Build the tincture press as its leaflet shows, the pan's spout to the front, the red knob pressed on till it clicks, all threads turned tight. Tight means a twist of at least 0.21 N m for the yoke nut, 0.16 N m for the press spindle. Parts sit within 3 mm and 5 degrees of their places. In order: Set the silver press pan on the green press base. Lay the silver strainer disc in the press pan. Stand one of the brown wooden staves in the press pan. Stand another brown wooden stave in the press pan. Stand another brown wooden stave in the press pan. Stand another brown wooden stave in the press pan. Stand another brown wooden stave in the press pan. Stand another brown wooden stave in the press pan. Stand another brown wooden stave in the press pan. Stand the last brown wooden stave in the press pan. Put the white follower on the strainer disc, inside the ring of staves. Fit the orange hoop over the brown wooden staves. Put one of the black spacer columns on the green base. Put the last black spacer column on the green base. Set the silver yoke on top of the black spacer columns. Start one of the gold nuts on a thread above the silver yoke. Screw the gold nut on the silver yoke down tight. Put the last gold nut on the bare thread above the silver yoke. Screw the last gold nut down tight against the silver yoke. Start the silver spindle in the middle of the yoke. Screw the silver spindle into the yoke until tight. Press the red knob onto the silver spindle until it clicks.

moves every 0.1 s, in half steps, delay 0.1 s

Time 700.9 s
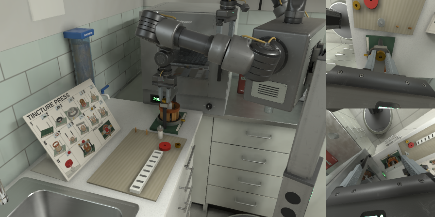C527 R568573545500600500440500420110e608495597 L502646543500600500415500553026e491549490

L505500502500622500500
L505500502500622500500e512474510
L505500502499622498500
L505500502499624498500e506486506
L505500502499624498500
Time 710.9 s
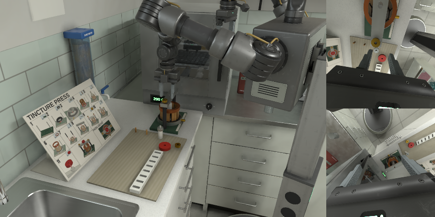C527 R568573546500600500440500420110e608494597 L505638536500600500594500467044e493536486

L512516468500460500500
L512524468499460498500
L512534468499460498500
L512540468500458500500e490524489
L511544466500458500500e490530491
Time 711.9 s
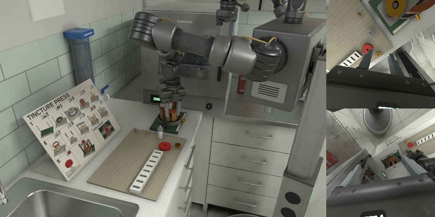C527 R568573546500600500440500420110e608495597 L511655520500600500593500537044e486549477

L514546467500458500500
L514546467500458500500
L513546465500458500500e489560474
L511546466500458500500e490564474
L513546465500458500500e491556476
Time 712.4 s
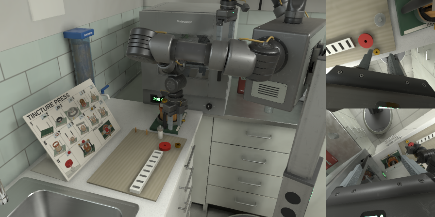C527 R568573546500600500440500420110e608495597 L514666512500600500574500568044e484560473

L510544469500460500500e496538484
L509538473500466500500e496532484
L509530478500474500500
L508520487500480500500
L504512492500488500500
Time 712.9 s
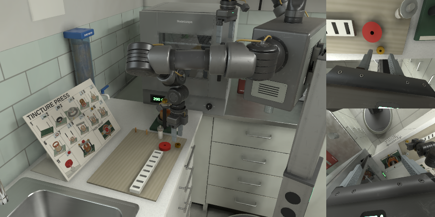C527 R568573546500600500440500420110e607494597 L517675505500600500551500586044e482571468

hold
hold
hold
L504520501
L505540502
L505550502
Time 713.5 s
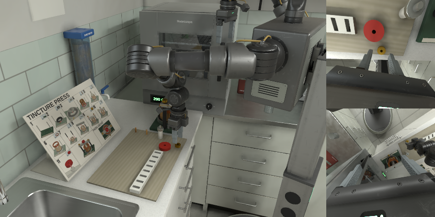C527 R568573546500600500440500420110e607494597 L517677504501600500548500588044e482573467

L501540502
L500524500
hold
L502500499
hold
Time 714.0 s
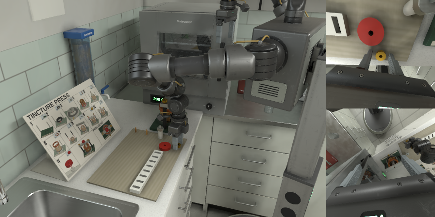C527 R568573546500600500440500420110e607494597 L517686505501600500548500588044e483580468

L500500500501500502473
hold
L500500500500500500500
hold
hold
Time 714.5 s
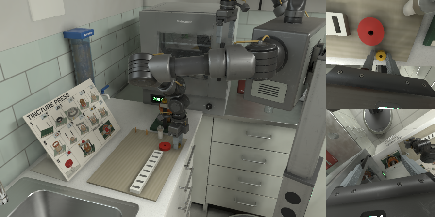C527 R568573546500600500440500420110e607494597 L518686505500600500548500588027e483580468

hold
hold
hold
L501476504500498500500
L500452511500494500500
L500436530500484500500
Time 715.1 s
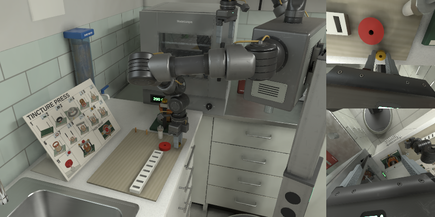C527 R568573546500600500440500420110e607494597 L518683505500600500547500588026e483579468

L500434547500474500500e506444540
L500432564500466500500
L498432575500462500500
L499434579500458500500
L499434579498456501500
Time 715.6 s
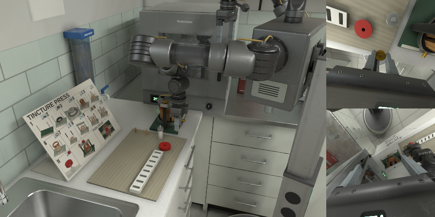C527 R568573546500600500440500420110e607494597 L517665521500600500519500598026e485564480

L498434577500458500500
L498434577500458500500
L498434577500458500500
L498438577500458500500
L498446575500460500500
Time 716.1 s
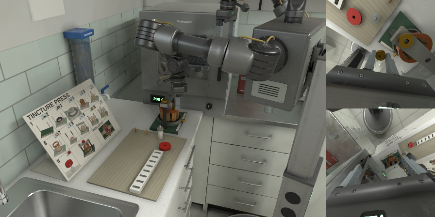C527 R568573546500600500440500420110e607494597 L517650538500600500487500599026e489555489

L498458575500460500500
L499472575500460500500
L499482575500458500500e535490555
L498488577500458500500e543482559
L496490578501458502500e545484558
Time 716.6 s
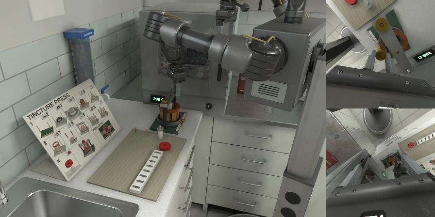C527 R568573546500600500440500420110e607494597 L516642556501600499453501588026e497551502

L499490579503458501500e544496556
L498490577501458502500
L498492577500458500500
L498492575500460500500
L499498566503464501500
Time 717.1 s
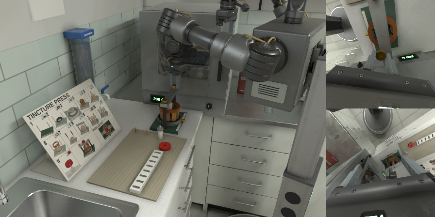C527 R568573546500600500440500420110e608495596 L516640576501600499425501566026e508550517

L498502554503470501500
L501506538501478502500
L501506525500486500500
L500504513500492500500
hold
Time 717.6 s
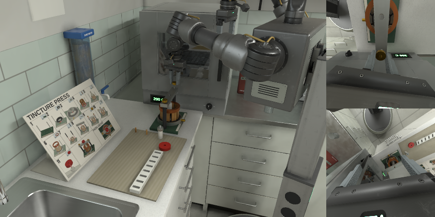C527 R568573546500600500440500420110e608495596 L516641587500600500413500549026e519555527

hold
hold
L500508500
L500516500
L500520500
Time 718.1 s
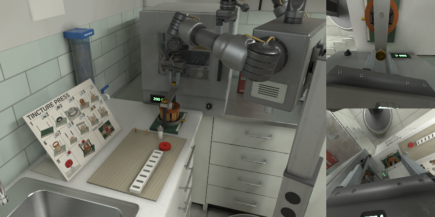C527 R568573546500600500440500420110e608495597 L516642587500600500412500548026e519555528

L500518500
hold
L500504500
hold
hold
hold
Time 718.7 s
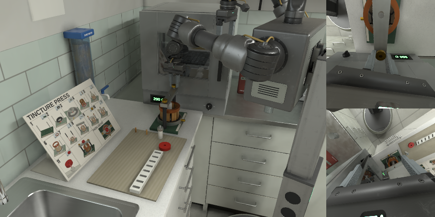C527 R568573546500600500440500420110e608495597 L515645587500600500412500548026e519558528

L500504500
L500506500500508500500
L500506500500548500500
L501504502500590500500
L501502502500616500500e509468501
L501502502500624500500
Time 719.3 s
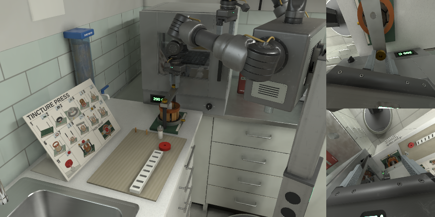C527 R568573545500600500440500420110e608495597 L516645587500600500430500571026e520557528

L501502502500624500500e504482499
L501502502500622500500e499496498
L501502502500624500500e497500497
L501502502500624500500e500500500
L501500502500622500500e500500500
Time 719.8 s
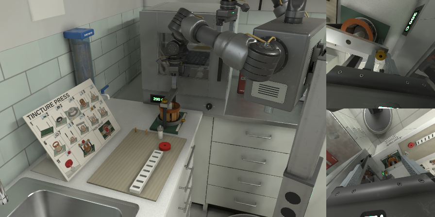C527 R568573545500600500440500420110e608495597 L516645587500600500527500596026e521552528

L501500502500614500500e500500500
L501500502500576500500
L501500504500526500510
L501500504500462500508
L501500504500414500500
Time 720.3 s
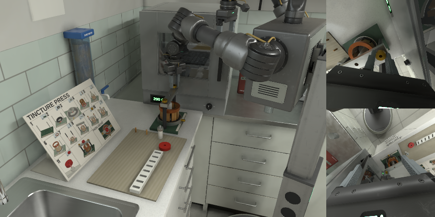C527 R568573545500600500440500420110e608495597 L516646586500600500585500552026e521552529

L501500502500384500500
L500502500500380500500
L497500499500380500500e493524498
L499500498500380500500e495512498
L499498498500380500500e500502500
